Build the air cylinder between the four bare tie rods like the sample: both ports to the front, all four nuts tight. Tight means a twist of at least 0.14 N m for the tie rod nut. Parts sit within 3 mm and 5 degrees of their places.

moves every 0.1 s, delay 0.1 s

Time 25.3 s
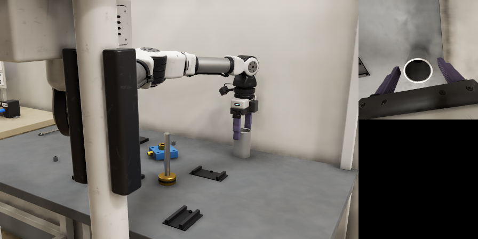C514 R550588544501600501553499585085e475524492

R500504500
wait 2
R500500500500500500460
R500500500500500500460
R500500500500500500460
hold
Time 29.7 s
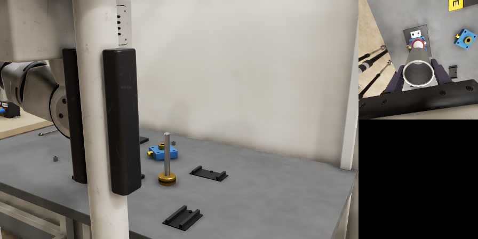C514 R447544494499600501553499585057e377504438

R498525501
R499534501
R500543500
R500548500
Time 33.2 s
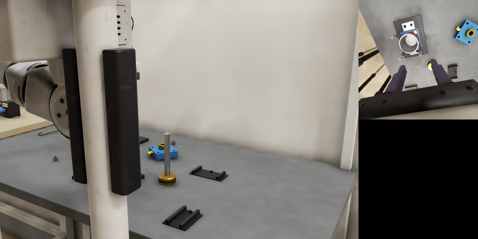C514 R460556492500600501553499585050e380508445

R559503492
R554503493500501500500
R541508495e529491527
R527515497
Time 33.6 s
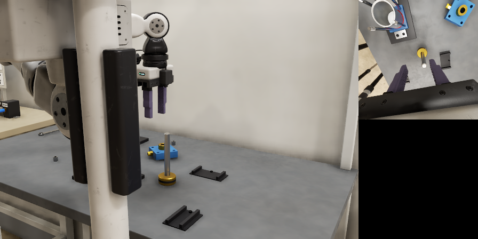C514 R483557489499600501554499584050e394502462

R514519498
R506518499
R501513500
R500506500
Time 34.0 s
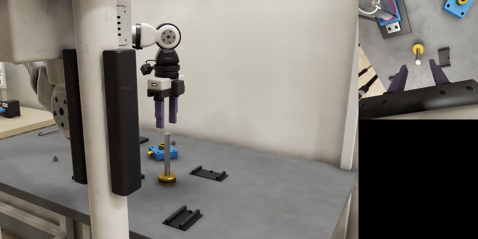C514 R488564488500600501554499584050e400503468

hold
hold
hold
R500506500
R501513500
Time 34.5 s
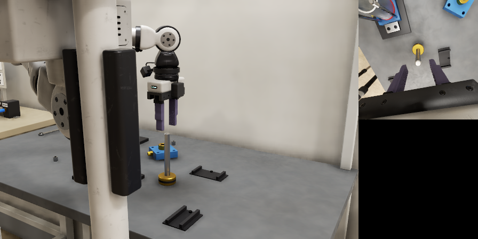C514 R488565488500600501554499584050e400503468

R501522499
R501526499
R501523499
R501515499
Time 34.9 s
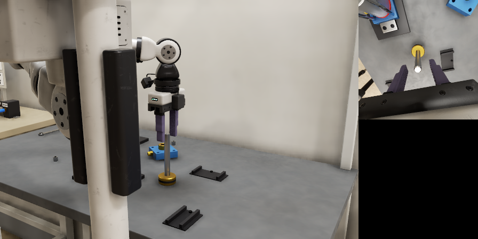C514 R488574488500600501554499584050e400507469

R500507500
hold
hold
R500500500
hold
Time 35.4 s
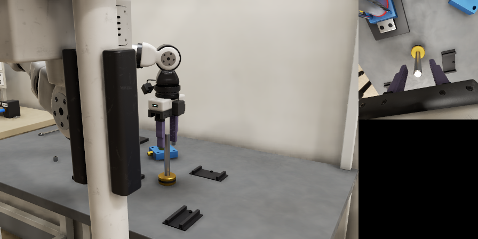C514 R488577488500600501554499584050e400508470

R500500500500500499460
R500500500500500499460
R500500500500500500460
hold
R500500500500500500460
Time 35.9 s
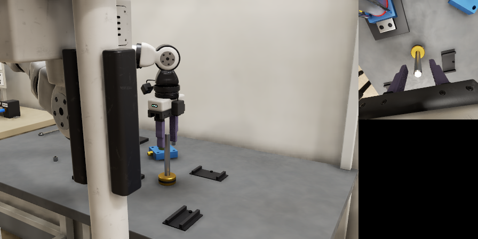C514 R489577488501600501554499584043e400509470

R500500500500500500471
hold
hold
hold
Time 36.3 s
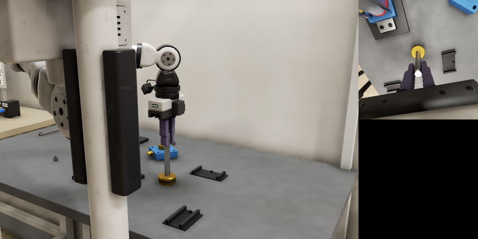C514 R489577488500600501554499584016e400509470

hold
R500497501
R500490501
R500477500
R499461499
R498446500
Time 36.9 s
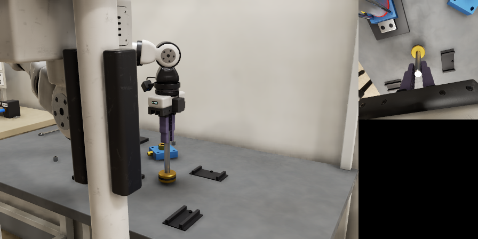C514 R489573488500600501554499584016e400507469

R497437501500500500500
R491434502
R480436503
R467443505
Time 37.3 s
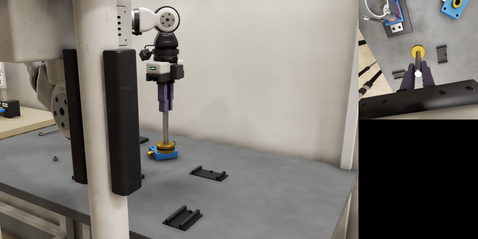C514 R487550488500600500554500584016e399498465

R454452506
R446461508
R441467508
R443474508
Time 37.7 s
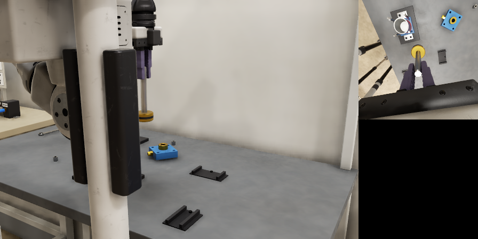C514 R470530491500600501554499584016e390495454

R449482507e480504471
R461497505e485496470
R472514504e487500475
R484530502e488511486
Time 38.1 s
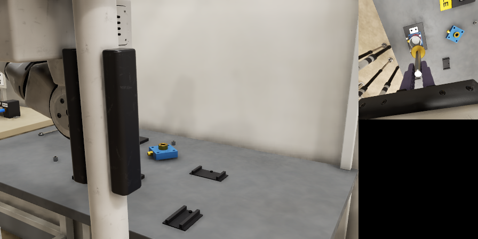C514 R450523494500600501554499584016e382497442

R493540501e490520496
R499538500e492519499
R500527500e495513499
R500514500e498506500
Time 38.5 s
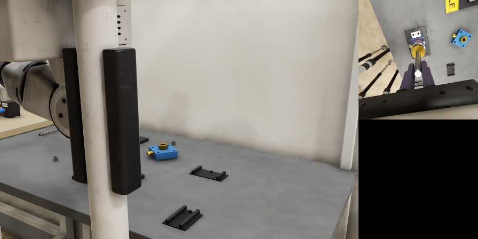C514 R446538494500600501554499584016e378503438

Re499502500
hold
hold
hold
R501499499
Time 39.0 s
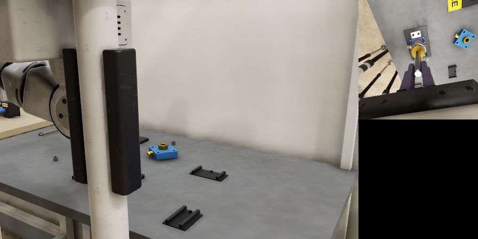C514 R446542494500600501554499584016e377505438

R501500499
R501502499
R500503500
R500504500
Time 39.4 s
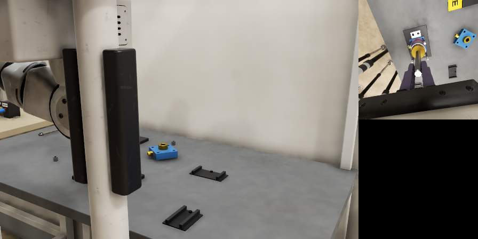C514 R446543494500600501554499584016e377506438

R500504499
R500502499
hold
hold
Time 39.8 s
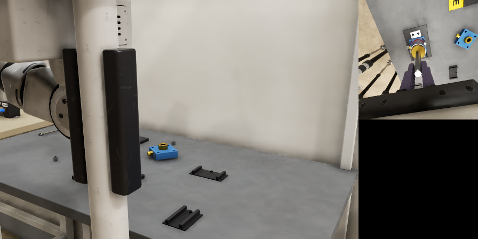C514 R446545494500600501554499584016e377507438

hold
R500504500
R500511499
R500519499
R500522500
